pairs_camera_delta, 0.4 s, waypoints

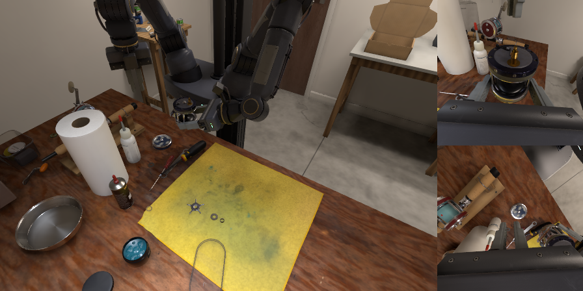R -247 -179 738, 1 72 69, 94 -25 25, 13. L -100 -86 771, -90 7 42, 27 -66 70, 69. Base. Camera 594, 0 -73 -69

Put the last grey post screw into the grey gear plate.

R: position x=+0 y=+0 z=+0 rotation rx=+0.0 ry=+0.1 rz=+0.0 | L: position x=+0 y=+0 z=-1 rotation rx=+0.0 ry=-0.1 rz=+0.1 grip=-10 | base forward=+17 left=+56 turn_left=+0.0
